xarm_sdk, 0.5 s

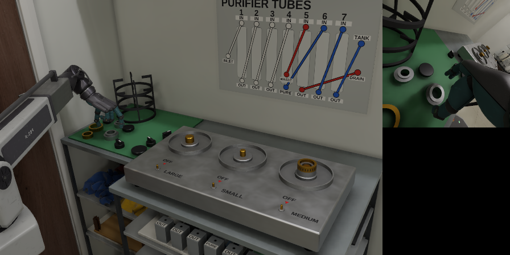R 659 174 68, 0 0 -100, 38 -92 0, 81, tips 15 -1 122, 24 95 122, 7 95 123, -8 31 78, -18 32 70. Base. Camera -281 -905 706, 73 53 -44, 56 -82 -7
arm.set_servo_cartesian([658.8, 174.0, 68.3, -180.0, 0.0, 22.6])
arm.set_gripper_position(739)
arm.move_thumb(15.4, -0.9, 122.2)
arm.move_index(24.3, 94.8, 121.7)
arm.move_middle(6.6, 95.5, 123.2)
arm.move_ring(-8.4, 31.3, 78.2)
arm.move_little(-18.3, 32.4, 70.4)
base.move(0.0, 0.0, 0.0)

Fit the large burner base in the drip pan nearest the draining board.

arm.set_servo_cartesian([660.6, 176.0, 44.9, -180.0, 0.1, 22.6])
arm.set_gripper_position(560)
arm.move_thumb(14.5, 10.4, 122.2)
arm.move_index(23.6, 83.3, 123.1)
arm.move_middle(6.6, 84.8, 123.2)
arm.move_ring(-8.5, 31.3, 77.4)
arm.move_little(-17.9, 32.4, 70.2)
base.move(-0.1, -0.1, 0.0)
